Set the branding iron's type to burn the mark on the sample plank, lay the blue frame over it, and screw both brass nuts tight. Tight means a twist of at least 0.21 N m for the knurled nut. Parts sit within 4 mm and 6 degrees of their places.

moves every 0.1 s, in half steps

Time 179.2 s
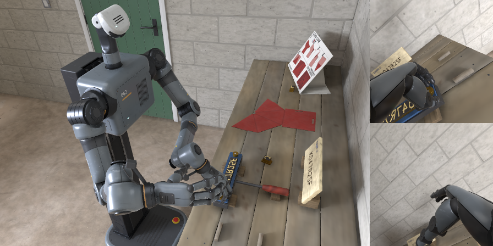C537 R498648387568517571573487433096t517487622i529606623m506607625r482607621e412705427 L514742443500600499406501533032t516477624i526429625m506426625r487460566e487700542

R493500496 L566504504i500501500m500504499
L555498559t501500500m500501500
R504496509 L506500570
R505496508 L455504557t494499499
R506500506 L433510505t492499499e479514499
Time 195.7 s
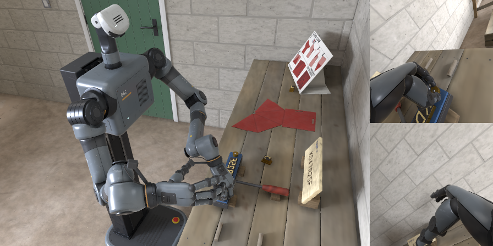C537 R499648387568517571573487433096t517487622i529606623m506607625r482607621e412704427 L519743448500600501443500582016t520472623i525437625m506442624r487459559e497695557

L490502496498538499500i498525489m500517490r500499498
L489508498502532501500t505471486i498522491r500499499
L489510498501518503500
hold
hold
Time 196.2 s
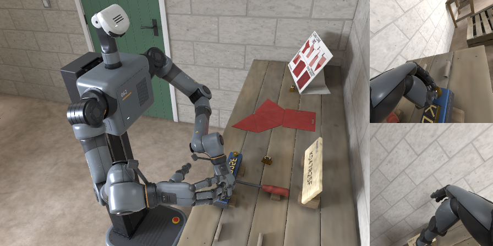C537 R499648387568517571573487433096t517487622i529606623m506607625r482607621e412704427 L520742448501600499461501592005t518465621i524442624m506444623r487458557e502691560

L498500499500500500500
hold
hold
hold
R502500501 L500500500
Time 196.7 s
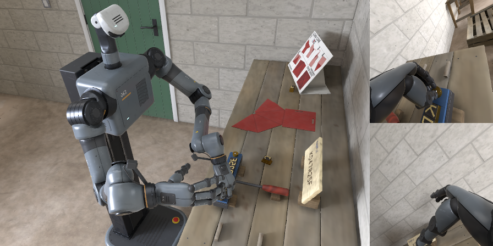C537 R499648387568516571573487433096t517487622i529606623m506607625r482607621e412704427 L520742448501600499461501592005t518465621i524442624m506445623r487458557e502691560

hold
hold
R498500499
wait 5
L498502499t503471486i499517492m500513492r500499500
L493506500502502501500t502481493i499509496m500505496r500500502
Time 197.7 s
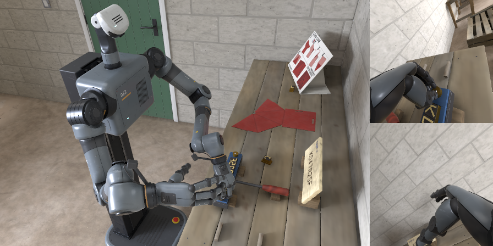C537 R499648387568516571573487433096t517487622i529606623m506607625r482607621e412704427 L520742448501600499461501592005t518465621i525442624m506445623r486457557e502691560

L487510499t499500500i500496499m500493500r500501505
Lt499511502i501489500m500486501r500503508
R497500498 L488510497t499513502i501489501m500486502r500502507
Lt501515503i501490501
Lt502515503i500497501m500498501
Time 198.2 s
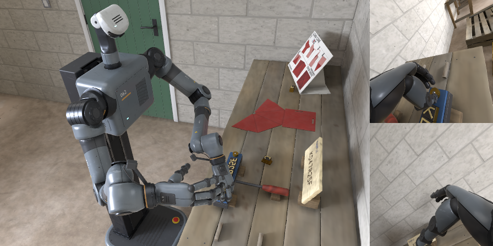C537 R498648387568516571573487433096t517487622i529606623m506607625r482607621e412704427 L518743447500600500462500593028t516474623i526429624m506430625r487460566e502691559

Lt502514502
Lt501503501i500502500m500501500
R502500501 Lt500496500
L500500500500492500500
R500500500 L497506498502466501500
